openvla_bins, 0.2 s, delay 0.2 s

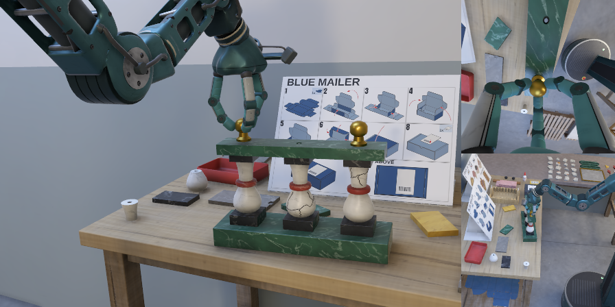R 22 -57 971, 6 96 26, -70 23 -68, 26, tips 0 -22 151, 18 11 151, -18 10 152. Base. Camera 428, -6 -97 -25

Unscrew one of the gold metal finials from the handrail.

128 128 128 133 213 151 45 128 128 128 128 128 128 128 128 128 128 128 128
